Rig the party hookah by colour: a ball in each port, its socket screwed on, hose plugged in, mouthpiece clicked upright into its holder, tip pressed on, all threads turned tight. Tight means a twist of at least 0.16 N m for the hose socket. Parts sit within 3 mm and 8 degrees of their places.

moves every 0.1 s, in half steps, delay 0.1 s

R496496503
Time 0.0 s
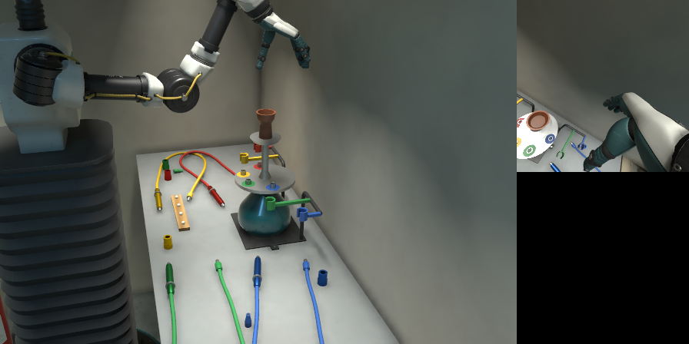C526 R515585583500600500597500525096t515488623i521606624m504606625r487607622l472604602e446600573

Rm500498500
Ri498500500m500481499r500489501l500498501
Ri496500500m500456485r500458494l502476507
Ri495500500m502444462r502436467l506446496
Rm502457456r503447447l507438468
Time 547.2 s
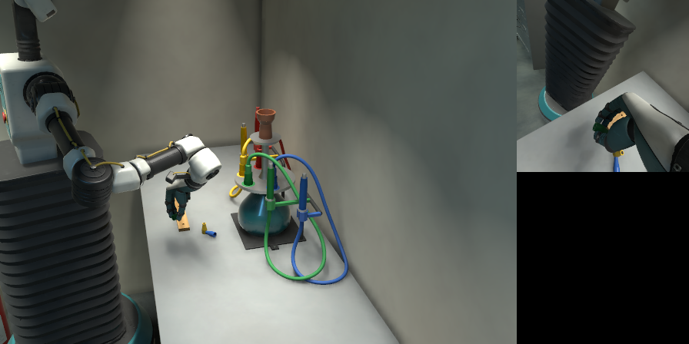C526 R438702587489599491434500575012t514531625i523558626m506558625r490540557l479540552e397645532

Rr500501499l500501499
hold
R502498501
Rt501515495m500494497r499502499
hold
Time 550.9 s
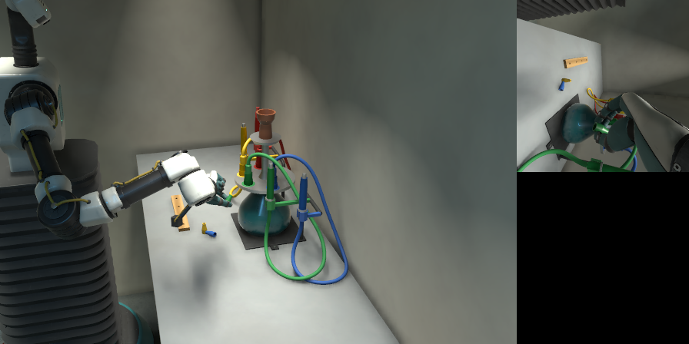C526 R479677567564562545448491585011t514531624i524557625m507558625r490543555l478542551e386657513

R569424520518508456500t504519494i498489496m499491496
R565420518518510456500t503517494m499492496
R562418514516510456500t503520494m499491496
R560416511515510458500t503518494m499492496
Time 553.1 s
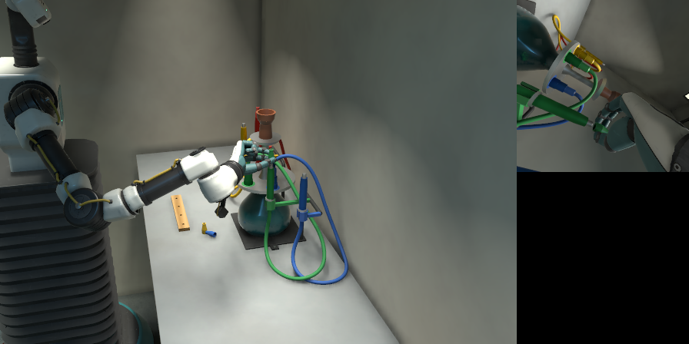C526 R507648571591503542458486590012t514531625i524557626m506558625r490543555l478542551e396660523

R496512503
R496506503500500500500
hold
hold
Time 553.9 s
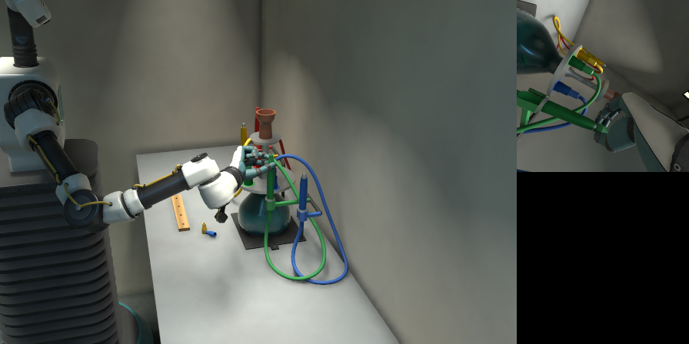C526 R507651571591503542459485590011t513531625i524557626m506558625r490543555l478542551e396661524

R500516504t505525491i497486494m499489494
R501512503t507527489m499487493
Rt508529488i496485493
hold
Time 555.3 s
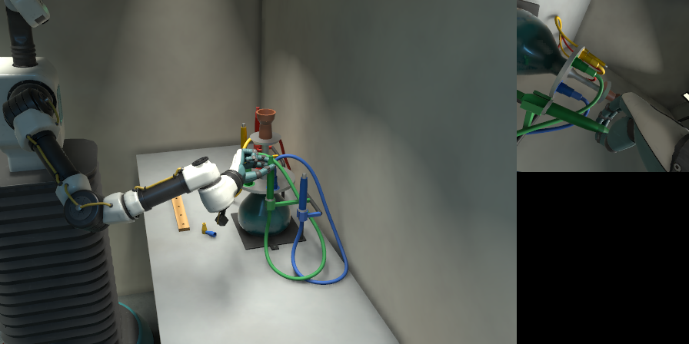C526 R507653572591501542458485590011t511532624i522556625m507559625r490543555l478542551e396662525

R502510501
R502502501
R502500501
hold
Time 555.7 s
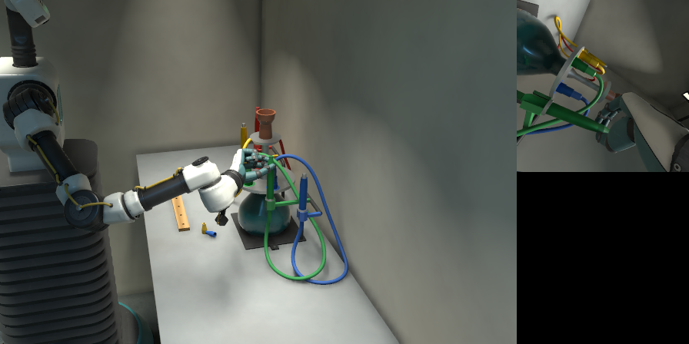C526 R507653572591502542458484590010t511533624i524557625m507559625r490543555l478542551e396662525

hold
Rt504522492i497489496m498490495
R499502502t501508498i499496499m499496499
Rt500499500i500501500m500501500
R497500501t501497500i501503500m501503500
R477500493t501495500i500505500m501505500
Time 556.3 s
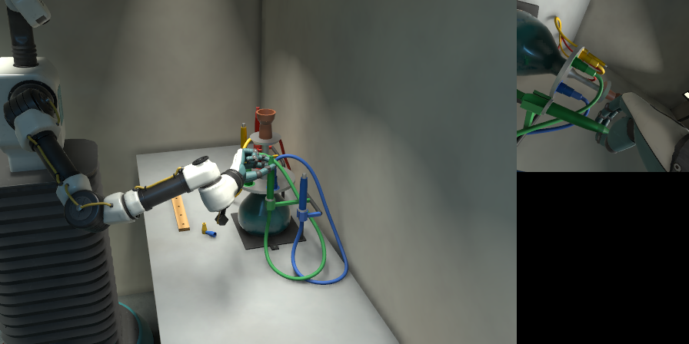C526 R507653572591502542458484590014t510531624i524558626m507560626r490543555l478542551e396662525

R454500485499500502500t503490500i501514499m500511499r500498504l500499504
R439508491500496509500t503492500i500511500m499509500l500499503
R438522506500490518500t503496500m499506500r500498507l501498506
R448544532500482531500i499501500m499501500r500500504l501499503
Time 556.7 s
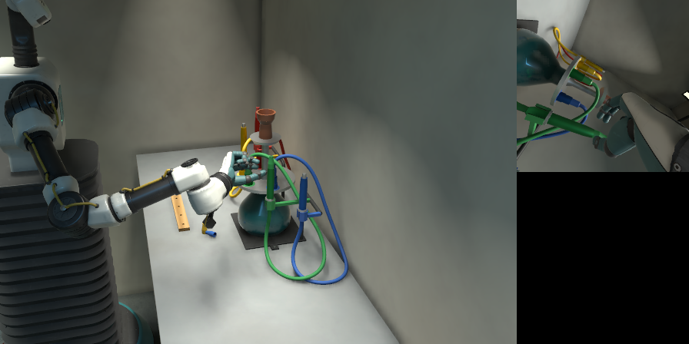C526 R498655570590507544458483589033t513522624i525570625m507570625r490541559l478541554e389659517

R456560551499478542500t501501500r500500503l500500503
R459566558495480549500r500500502l500500502
R459564553492484550500r500500502
R458562546490488551500r500500502
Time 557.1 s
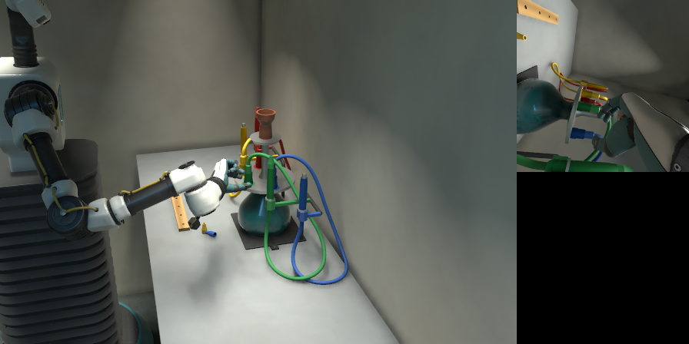C526 R489669580576534555453471583033t515523624i524570625m506571625r490541563l478540558e387663519

R457560541489490553500r500500502l501500501
R457556536487494552500
R458552533485498551500r500499501l501500501
R458550528482500552500
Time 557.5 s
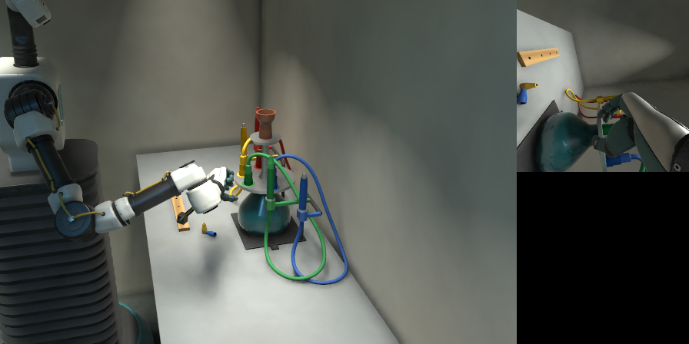C526 R479684587555563555461462584033t515523624i524570625m506571625r490541565l479540559e388670526

R459544526482504552500
R462540521481510549500
R466536518480514548500
R470536518478516547500
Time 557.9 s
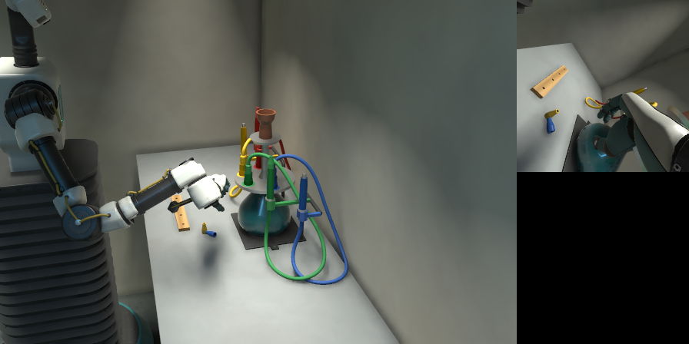C526 R470695592530585543479462590033t515523624i524570625m506571625r490540566l479539559e388676534

R476536521477518544500
R481538524477518544500
R484540526477520544500
R491542527478520543500
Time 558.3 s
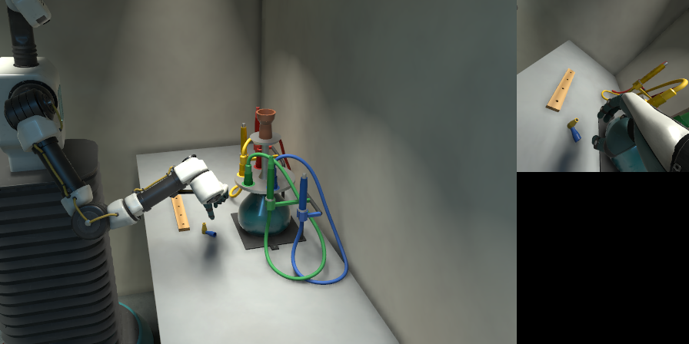C526 R465704595503597526502474597033t515523624i524570625m506571625r490540566l479539559e389682546

R492544529478522543500
R490536533477520540500
R486526536477516535500
R489512526485510521500
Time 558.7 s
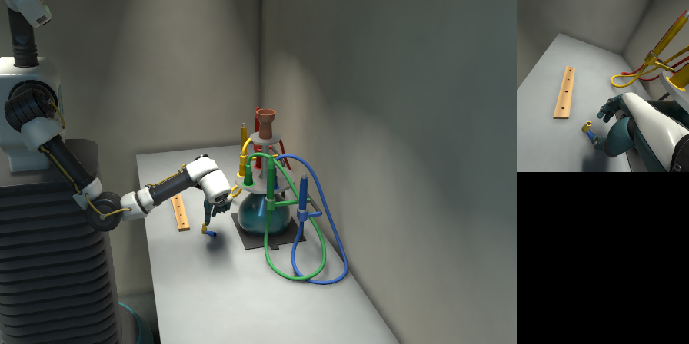C526 R462713601476596512522494597033t515523624i524570625m506571625r490540566l479539559e393684562

R494502511494504508500
hold
hold
hold
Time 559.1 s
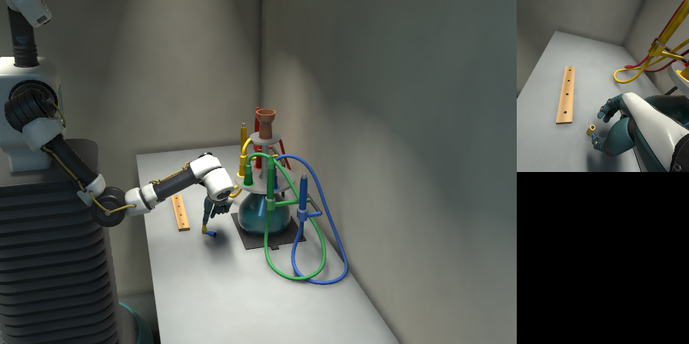C526 R461714603470595508525500597033t515523624i524570625m506571625r490540566l479539559e395684568

hold
hold
R499496502
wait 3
R495514504
R491532509
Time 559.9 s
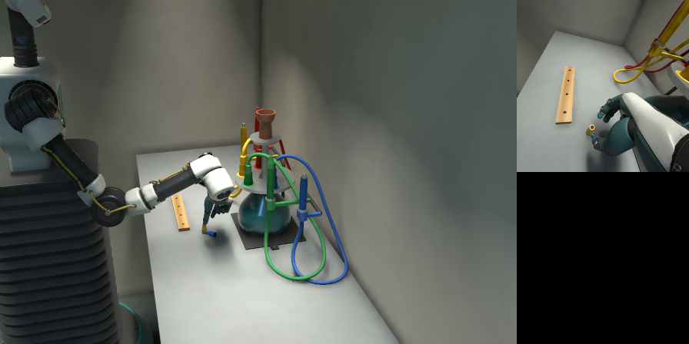C526 R461714603470595508525500597033t515523624i524570625m506571625r490540566l479539559e395684568

R486540509
R487536507
R488530505
R489526503
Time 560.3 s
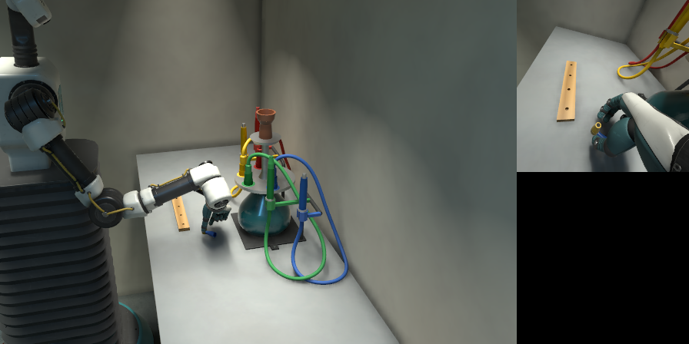C526 R459723605470595508525500597033t515523624i524570625m506571625r490540566l479539559e392685570

R492516503
hold
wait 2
Rt500505500i500495500m500496501
hold
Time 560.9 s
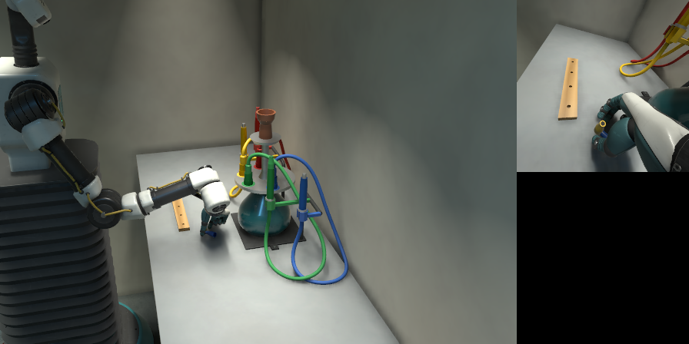C526 R458726605470595508525500597032t515523624i524570625m506570625r490540566l479539559e391686570

Ri500495500
Rt500504500i500495500m500495500
Rt500504500i500495500m500495500
Rt500504500i500495500m500495500
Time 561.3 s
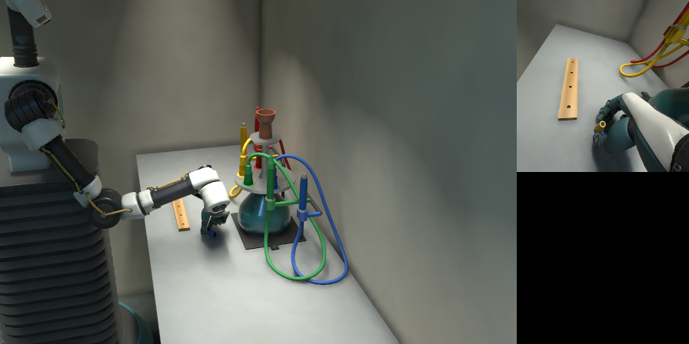C526 R458725605470595508525500597022t515528624i524564625m506566625r490540566l479539559e391686570

Rt500504500i500495500m500495500
Rt500504500i500495500m500495500
Rt500502500m500495500
Rt500499500i500500499m500495500
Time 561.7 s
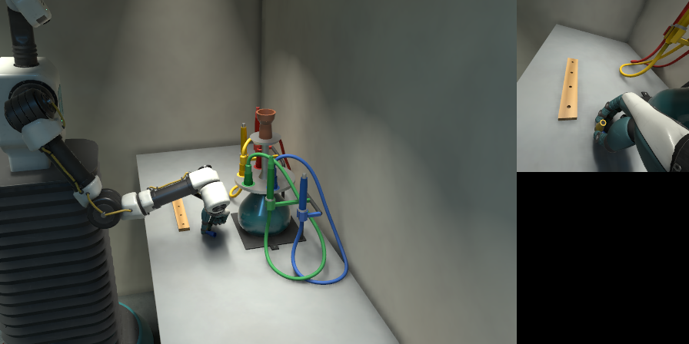C526 R458726605470595508525500597013t515532624i524559626m506560625r490540566l479539559e391686570

Rt501504499i499497499m500498499
Rt501513496i499494498m499496498r500500498l500500499
Rt502521493i498490497m499494496r500500497l500500497
Rt502521492i498489496m499492496
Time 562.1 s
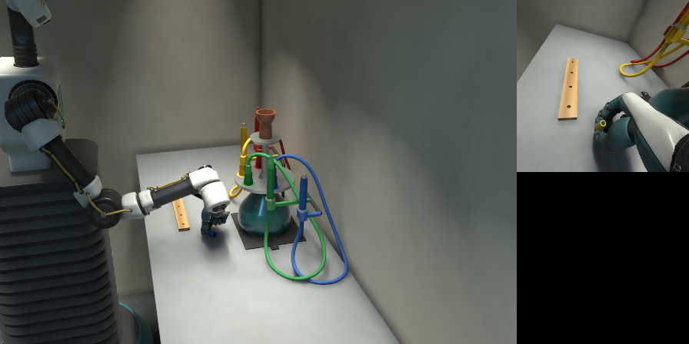C526 R458726605470595508525500597011t515532624i524558626m506558625r490540565l479539559e391686570

R498490499t502519493r500500497
R497474501t502516494m500493497r500500497l501501498
R498452508t502514496i498490497l501501498
R498434521504500500500t502512497i498491497m500495498r500500497l501501498
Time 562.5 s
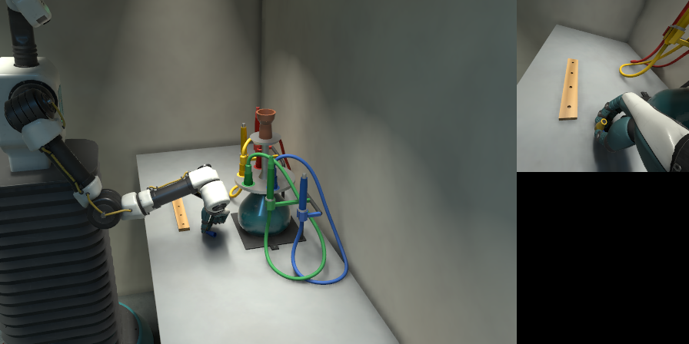C526 R458724605470595508525500597009t515535624i524558626m506558625r490540562l479540556e391686570

R498434548512498499500l500500498
R497450580517498498500t502513496i498492497r500501497l500500498
R498458596521498498500l500500498
R503452598521500498500
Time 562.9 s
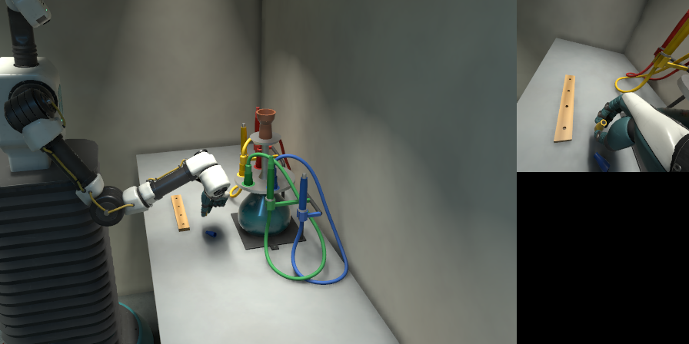C526 R458712614471594514524493597009t514534624i524558626m506558625r490540559l479540553e392686574

R511438587519504498500
R521424574513508500500r500501499l500501499
R525414560509510500500
R525408556507512499500
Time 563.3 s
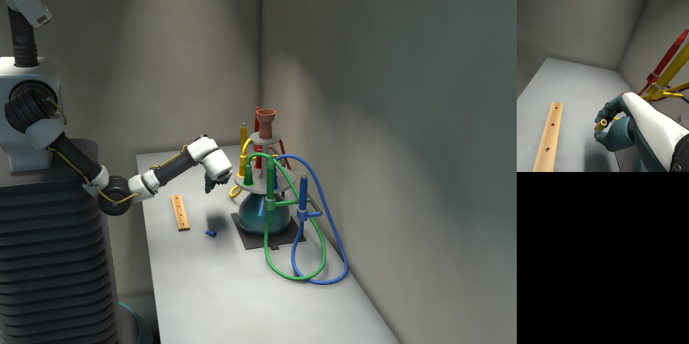C526 R461700633472592527526480594009t514534624i524558626m506558625r490541557l478541552e395683585

R524404553508512497500r500501499
R524402550507514499500
R531404541504516502500
R543406531496518503500
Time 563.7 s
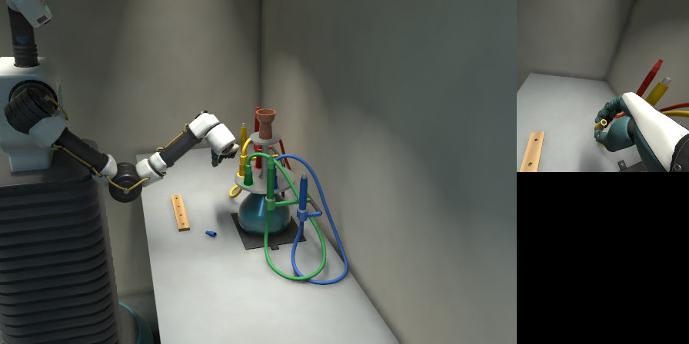C526 R467681644475590535535475590009t514534624i524558626m506558625r490542556l478542551e401676594

R554412517488522505500
R563412505482526509500
R565410495478530509500
R560406493478532507500t502515495i498491497m500494498r499501500
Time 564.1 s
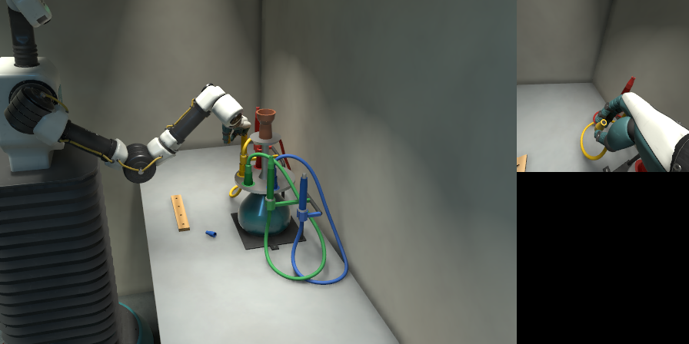C526 R478662648476592532550483585009t514534624i524558626m506558625r490542556l478542551e412662601

R549408492479530505500t503517494i497490496m500493497
R540414487482528504500t503519493i497489496m499492496
R527440487487520503500m499492496
R512470495494510499500t502516495i498490496m500494497
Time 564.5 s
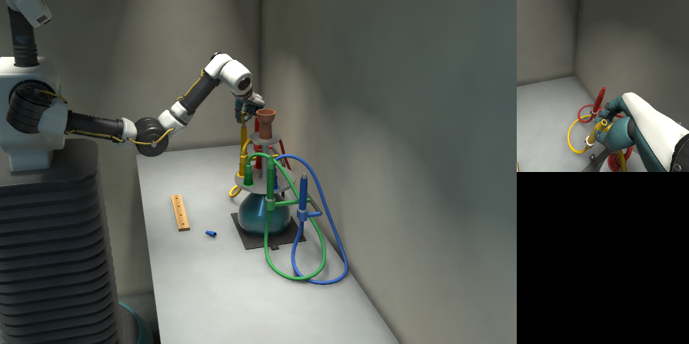C526 R489644646477594523567498574009t515534624i523558626m506558625r490543556l478542551e420643605

Rt502512496i499491497m500495498
hold
R495496502500500500500
Rt502513496
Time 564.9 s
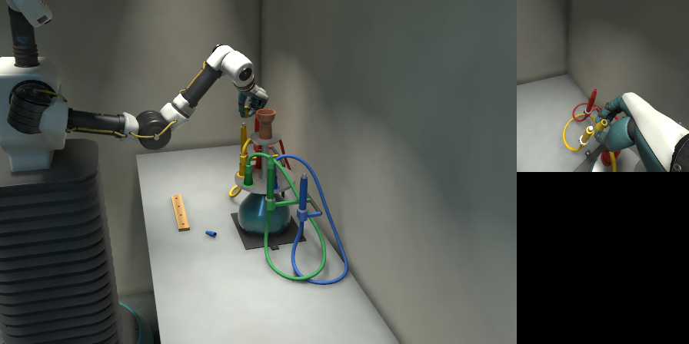C526 R491641645478595522570500571009t514534624i524558626m506558625r490543556l478542551e421640606

hold
R497498501
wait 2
R495498502
hold
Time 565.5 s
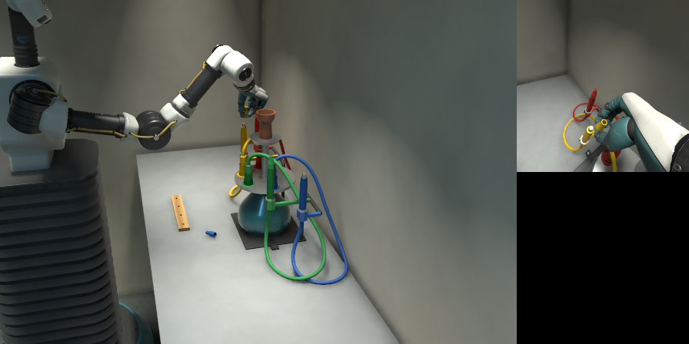C526 R491641645478595522570500571009t514534624i524558626m506558625r490543556l478542551e421640606

hold
hold
R494510512
R492524520
R492528520
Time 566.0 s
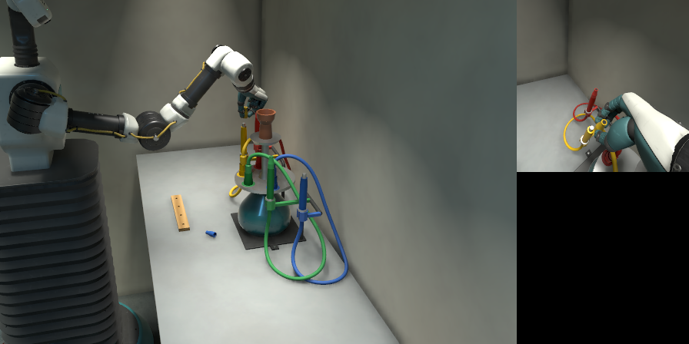C526 R490642646478595522570500571009t514534624i524558626m506558625r490543556l478542551e421641606

R495524513
R496518507
R496516503
hold
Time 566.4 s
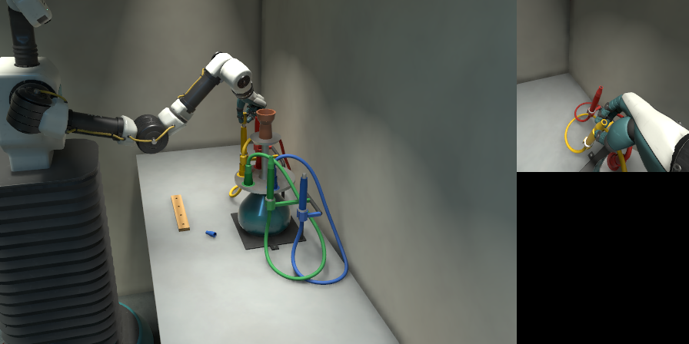C526 R490648649478595522570500571009t514534624i524558626m506558625r490543556l478542551e419645608

R497502501
hold
hold
R496504503t503517494i497488496m500493497
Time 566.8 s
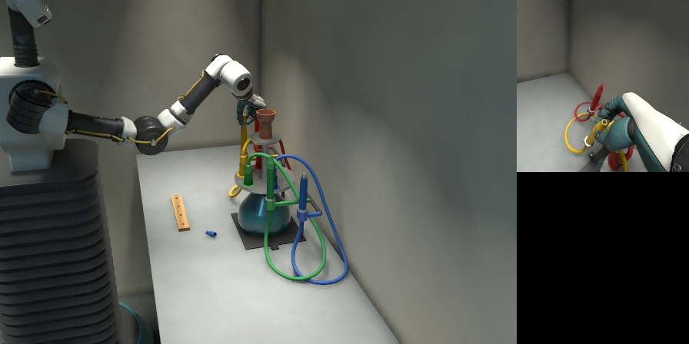C526 R489649649478595522570500571009t514534624i524558626m506558625r490543556l478542551e418645608

R496510503t503518493i497488495
R496516503t503521492i497487495m500491496
R497522501t503524491i497485494m500490495
R497526501t504526489i496484493m500489494
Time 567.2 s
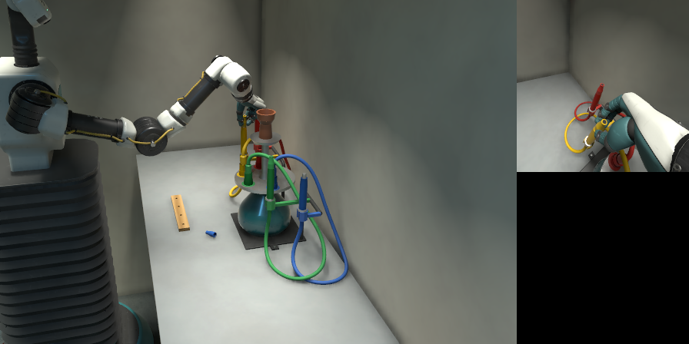C526 R489650649478595522570499571008t515534624i524557626m506558625r490543556l478542551e418646608

R497530501
R496528503m499489495
R497524501t503527489i497486494
R497514501
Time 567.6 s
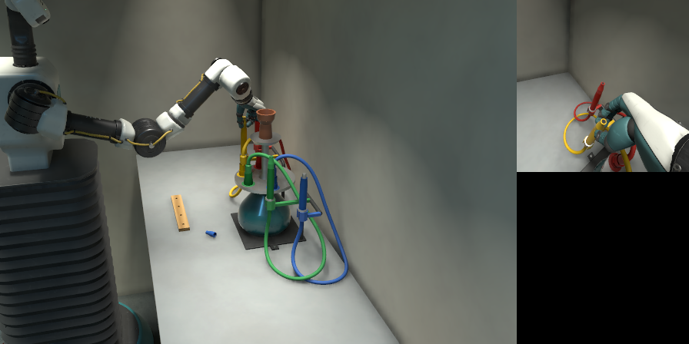C526 R490651649480595523570498571009t515534624i523557625m507558624r490543556l478542551e418647607

R497504501
R497502501
hold
R496502503
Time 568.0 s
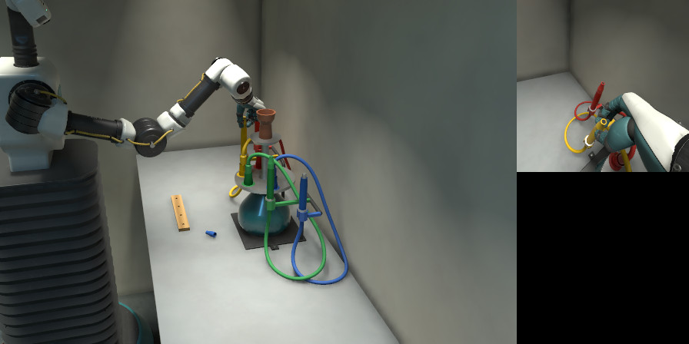C526 R490651649479595522570499571008t514535624i524557625m506558625r490543556l478542551e418647608

Rm499488494
Rt503520493i498489496m499490496
Rt501507498i499496499m500497499
R497500501t500499500i500501500m500501500
Rt500497500i500503500m501504500
R497496501t500495500i500505500m500506500
R497476501t500489500i499513499m500512500r500498503l500499501
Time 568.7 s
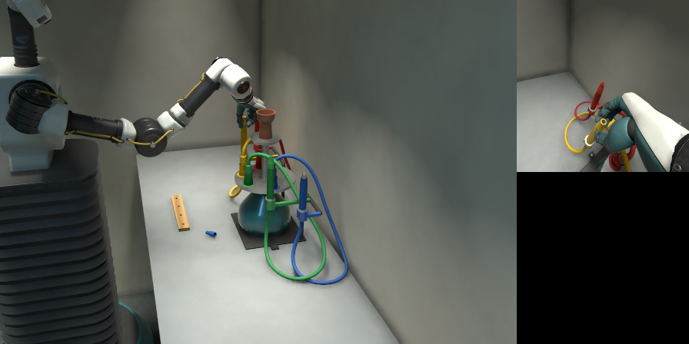C526 R490651649478595522570500571013t514532624i524560626m506561625r490543556l478542551e418647608

R499450497t501490500m500509500r500498506l501498505
R508434484500506496500t501494501i500507500r500499504l500499504
R518432469500514491500t501499500i500501500r500500503l500499503
R528436447503522486500r500500502l500500502
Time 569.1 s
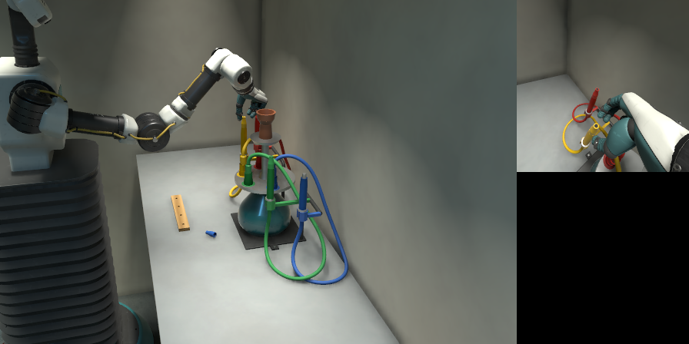C526 R491642646480595523572498569034t515522624i524571625m506570625r490541561l478540555e420642607

R534440430504528479500t500501500
R535440419503532477500r500500502l501500502
R531438417504532475500r500500502
R524440418504532475500r500500502l501500502
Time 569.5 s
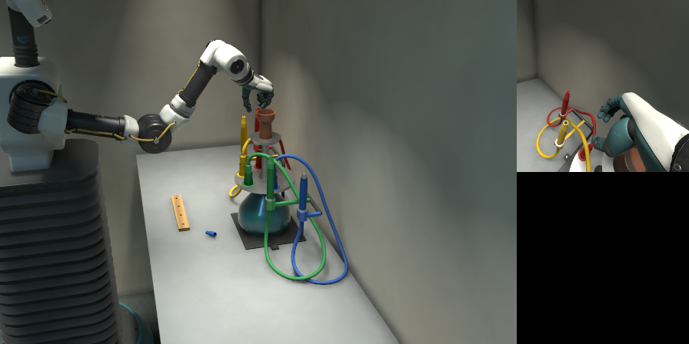C526 R500629631500596527584485553032t515523624i524570625m506571625r490541563l478540557e423641601

R521444416505532473500r500500502
R514462408505534473500
R506486402502534474500r500499501l500499501
R497520406498530481500
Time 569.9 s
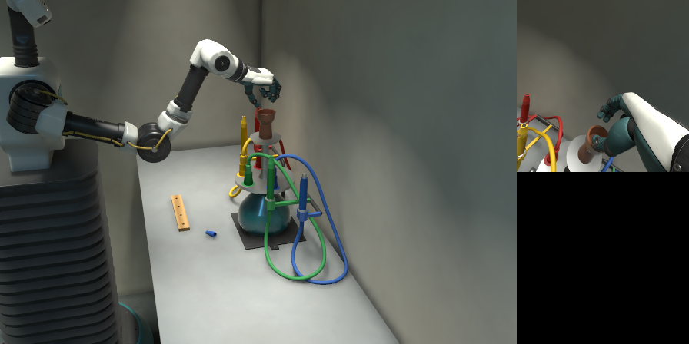C526 R505620612525593528589467530032t515523624i524570625m506571625r490541565l479540559e424645593

R487546417494526490500
R479566424491524495500
R473572434492520498500
R471582451490512506500
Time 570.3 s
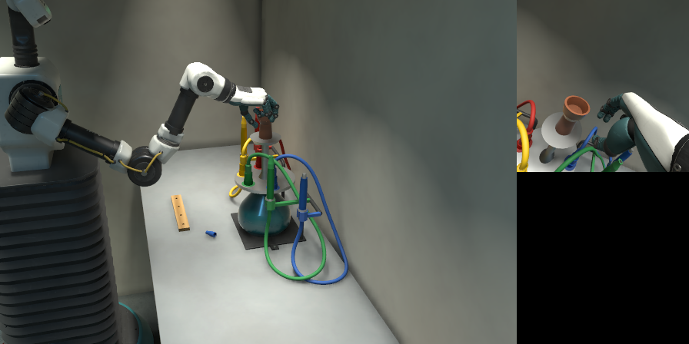C526 R503631594536591518591461515032t515523624i524570625m506571625r490540566l478539560e419659583

R473590470491506513500
R472596481491504518500
R467596485492504520500
R463594485492502520500
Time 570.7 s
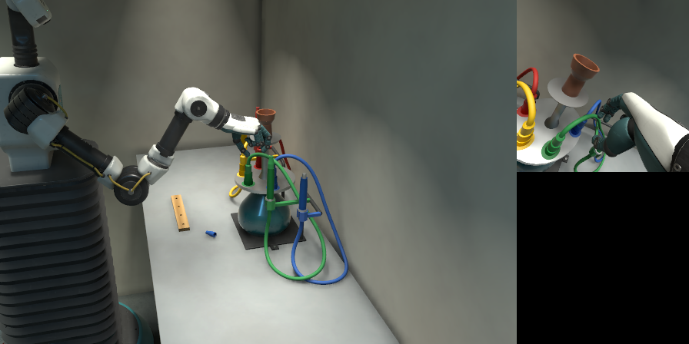C526 R497651587528595511595471512032t515523624i524570625m506571625r490540566l478539560e410671576

R458594485493502523500
R458594490493500523500
R458592494493498526500
R455594499495496527500
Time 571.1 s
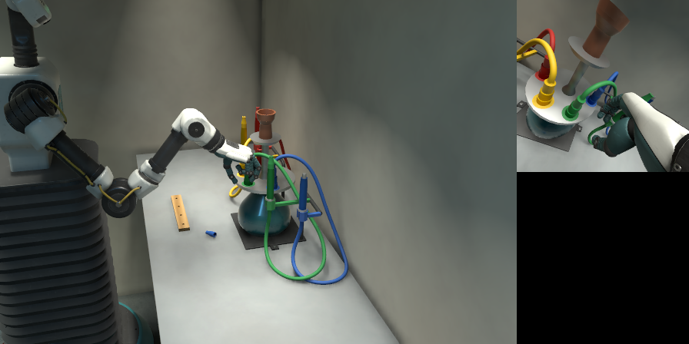C526 R488672583512599505598487513032t515523624i524570625m506571625r490540566l478539560e401679573

R453592503495496527500
R450590506495492527500
R447586511495484522500
R451576522494470512500
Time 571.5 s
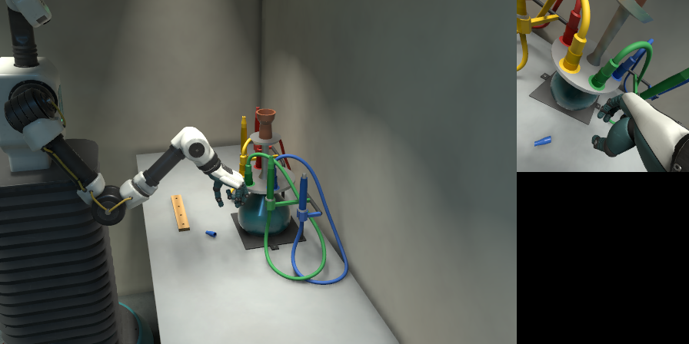C526 R478692584492600502598507517032t515523624i524570625m506571625r490540566l478539560e393685572

R455566531492456503500
R461552536492450494500
R465544538495450488500
R467540537497452485500
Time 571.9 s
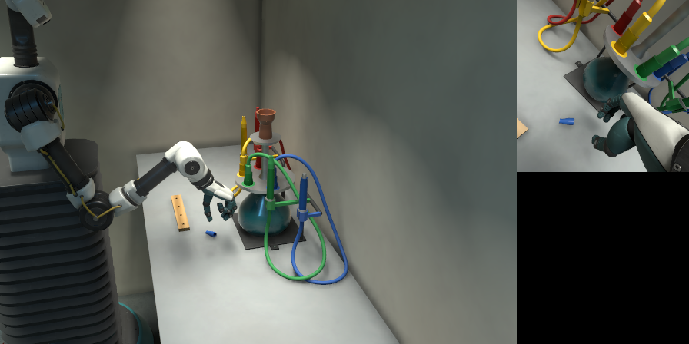C526 R469706590493600494588509546032t515523624i524570625m506571625r490540566l478539560e383690574

R466538536495452484500
R464534535496454482500
R468530531498458483500
R481516519499474488500
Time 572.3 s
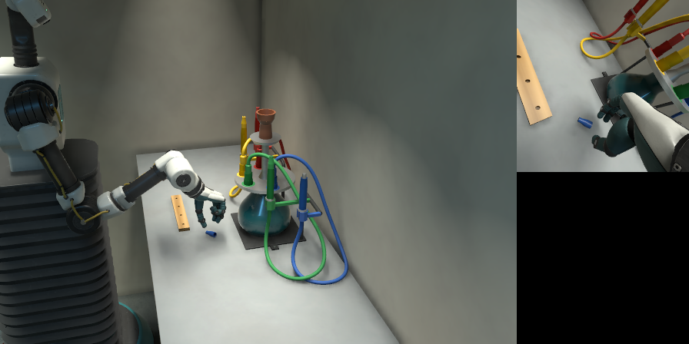C526 R463714597508599491568502573032t515523624i524570625m506571625r490540566l478539560e373694576

R492504507
hold
hold
R499496502
hold
